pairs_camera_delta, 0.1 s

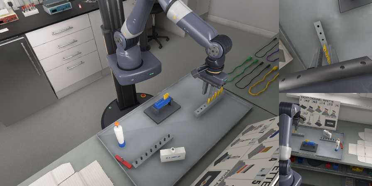R 295 2 803, 7 73 68, -63 -49 60, 20. Base. Camera 669, -8 -73 -68

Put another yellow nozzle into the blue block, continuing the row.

position x=+11 y=+6 z=+5 rotation rx=-0.2 ry=+0.2 rz=-0.2 | base forward=+0 left=+0 turn_left=+0.0
